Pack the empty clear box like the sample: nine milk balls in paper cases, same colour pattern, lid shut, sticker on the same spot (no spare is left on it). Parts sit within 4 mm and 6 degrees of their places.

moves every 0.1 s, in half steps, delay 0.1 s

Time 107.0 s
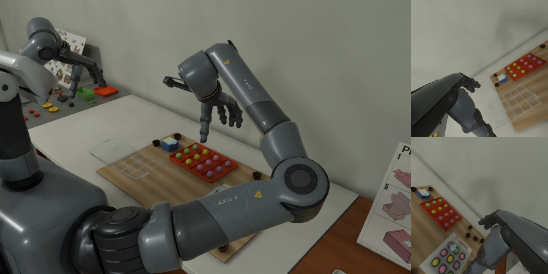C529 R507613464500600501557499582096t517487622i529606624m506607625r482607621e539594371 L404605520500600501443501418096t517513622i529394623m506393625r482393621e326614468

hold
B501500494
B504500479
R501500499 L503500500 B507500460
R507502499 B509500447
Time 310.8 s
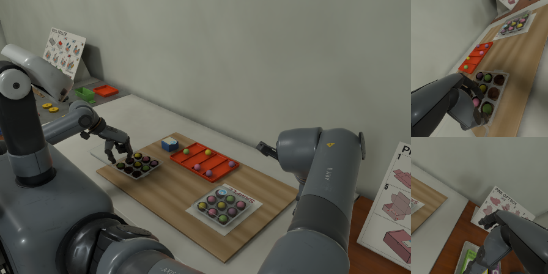C529 R559626398500600500580500559096t517487622i529606623m506607625r482607621e512581298 L423672521500600501405500470017t516477624i526430625m506456575r487460567e334645460

L569466490499512504500
L591480486501518504500
L602492486501522504500
L603498485500522503500
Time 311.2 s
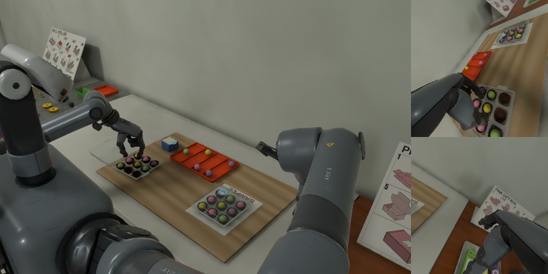C529 R559626398500600500580500559096t517487622i529606623m506607625r482607621e512581298 L439666518497600501402497481017t516477624i526430625m506456575r487460567e343639475

L605500484500520503500
L606500482500520503500
L608500484501522501500
L608502484501522501500
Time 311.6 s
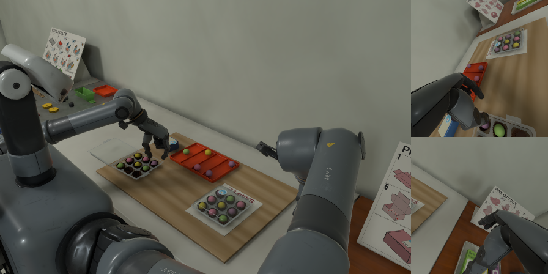C529 R559626398500600500580500559096t517487622i529606623m506607625r482607621e512581298 L462665515493600501400493497017t516477624i526430625m506456575r487460567e362638488

L608502484501522504500
L606500482501522504500
L606504482501522501500
L605510481501520501500
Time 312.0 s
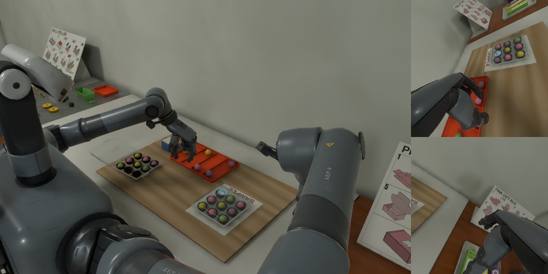C529 R559626398500600500580500559096t517487622i529606623m506607625r482607621e512581298 L485666512490599504401490513017t516477624i526430625m506456575r487460567e386640494

L588516483501520504500
L567522488500518503500
L541520493501514501500
L520512497501510499500
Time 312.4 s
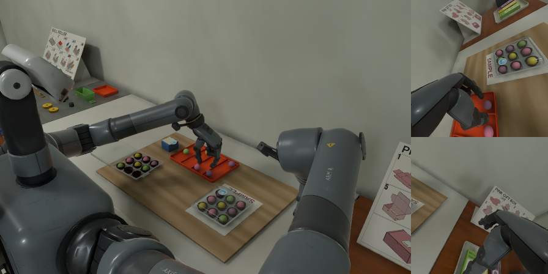C529 R559627398500600500580500559096t517487622i529606623m506607625r482607621e512581298 L502670509487599505405487527017t516477624i526430625m506456575r487460567e403639493

L507506499
L501502499500500500500
L500500500
L500498500500500500500
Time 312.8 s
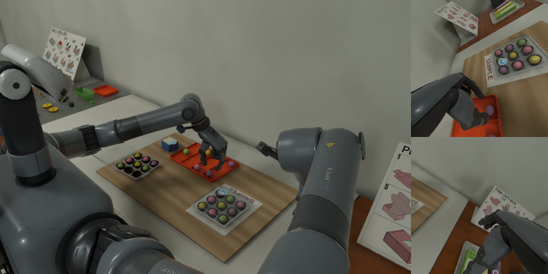C529 R559626398500600500580500559096t517487622i529606623m506607625r482607621e512581298 L504671508488599506405486530017t516477624i526430625m506456575r487460567e404639493

L500500500
hold
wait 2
L496518501t501497500i500501500
L492534503t501496500i500502500m500500498r500500499
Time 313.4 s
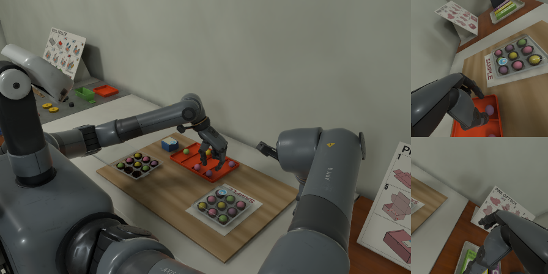C529 R559626398500600500580500559096t517487622i529606623m506607625r482607621e512581298 L504671508488599506405487530017t516477624i526430625m506456575r487460567e404640493

L493534504t500498500i500501500m500500501r500499500
L497522503t500498500i500502500m500500499r500500499
L497510500t500501500i500501500m500500501r500500501
L499504499
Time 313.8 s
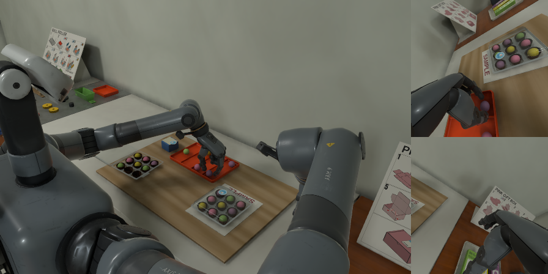C529 R559626398500600500580500559096t517487622i529606623m506607625r482607621e512581298 L503677509488599506405487530013t517474624i525432625m506456574r487460566e402642492

hold
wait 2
Lt500495500i500504500
hold
Lt500495500i500504500
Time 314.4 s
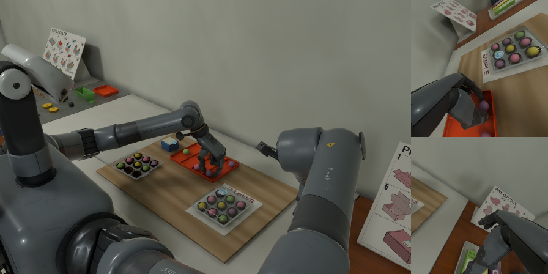C529 R559626398500600500580500559096t517487622i529606623m506607625r482607621e512581298 L503677509488599506405486530011t517473624i525435625m506456575r487460567e402642492

Lt500495500i500504500
Lt500498499i500502499r500500499
Lt500498499m500500498r500500498
L497492500m500500497r500500497
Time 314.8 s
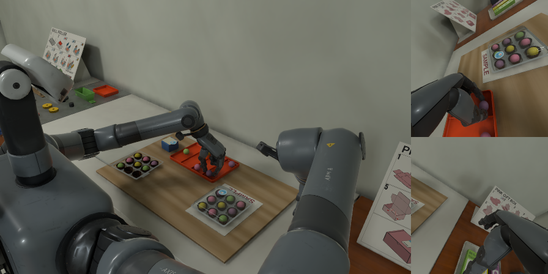C529 R559626398500600500580500559096t517487622i529606623m506607625r482607621e512581298 L503677509488599506405487530008t516470624i525436625m506456575r487460567e402642492

L493474501t501497500i500503500
L480456503500496500500m500500498
L463446503500492497500
L438452505499486496500
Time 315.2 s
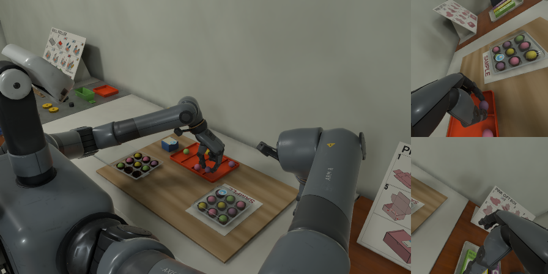C529 R559627398500600500580500559096t517487622i529606623m506607625r482607621e512581298 L500671509488599506405487528007t517470624i525436625m506456572r487460564e398640494

L411470509499480496500
L394488509499476496500
L391496509499474496500
L391500509499476496500
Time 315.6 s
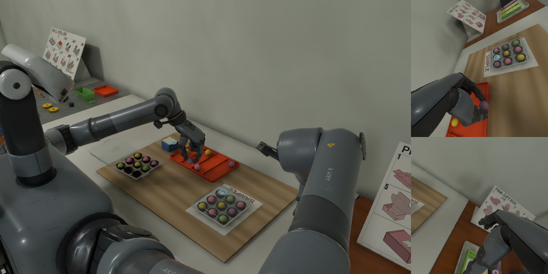C529 R559626398500600500580500559096t517487622i529606623m506607625r482607621e512581298 L480665511491600504401491512007t517470624i525436625m506456571r487460564e374640492

L391500509499476496500
L388500509499476496500e387486451
L388500509499476496500
L391504509497476494500
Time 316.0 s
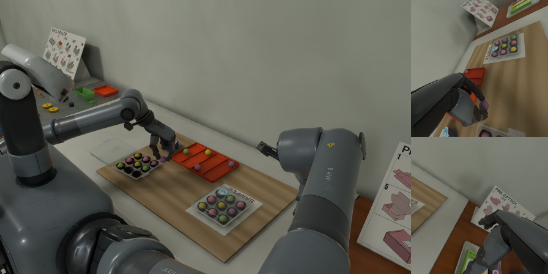C529 R559627398500600500580500559096t517487622i529606623m506607625r482607621e512581298 L456665513495600502400495494007t517470624i525437625m506456571r487460564e349637481

L392508511497476494500
L405512509499476496500
L426516508499478499500
L452516505499484499500
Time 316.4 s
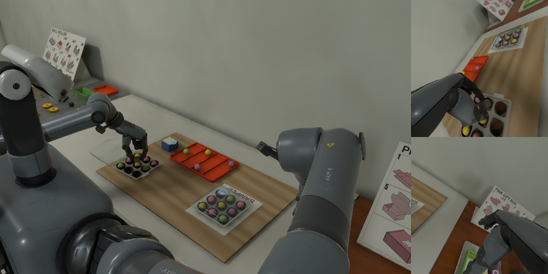C529 R559626398500600500580500559096t517487622i529606623m506607625r482607621e512581298 L435667515499600500403500477007t517470624i525437625m506456571r487460564e335639466

L475512503500490500500
L489506503500494500500
hold
hold
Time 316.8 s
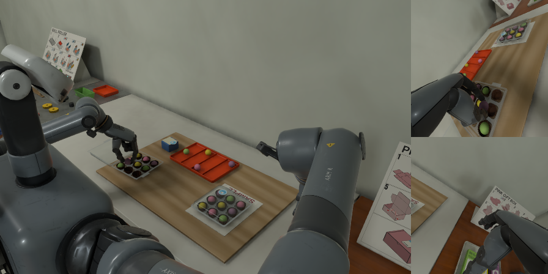C529 R559626398500600500580500559096t517487622i529606623m506607625r482607621e512581298 L430669515500600500405500470007t517470624i525437625m506456571r487460564e333641462

hold
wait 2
L500518497
L500532494
L500530497
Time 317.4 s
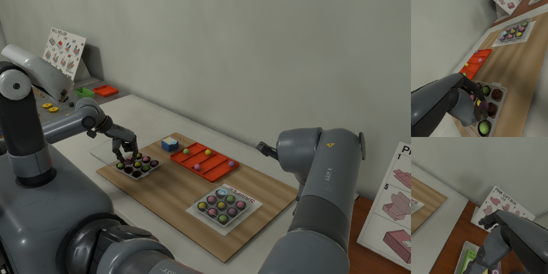C529 R559626398500600500580500559096t517487622i529606623m506607625r482607621e512581298 L430672515500600500405500470007t517470624i525437625m506456571r487460564e333642461

L500520500
L500510500
hold
hold
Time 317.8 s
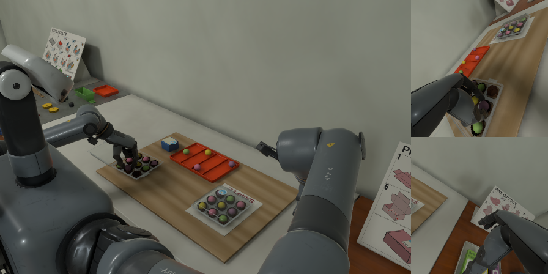C529 R559626398500600500580500559096t517487622i529606623m506607625r482607621e512581298 L430675515500600500405500470007t517470624i525437625m506456571r487460564e333643461

Li500502499r500500499
Lt500499500i500501500
Lt500501500i500499500r500500501
Lt500502500i500499500r500500501
Lt500502500i500498500
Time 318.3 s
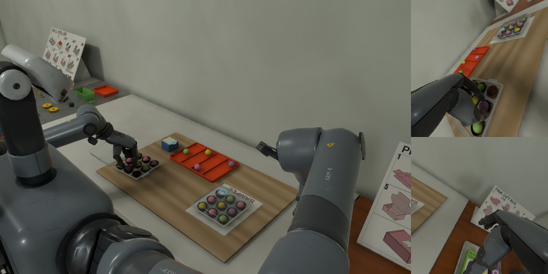C529 R559626398500600500580500559096t517487622i529606623m506607625r482607621e512581298 L430675515500600500405500470009t517471624i525436625m506456571r487460564e333643461

Lt500503500i500497500
Lt500506500i500495500m500500502r500500501
Lt500505500m500500503r500500502
Li500498500
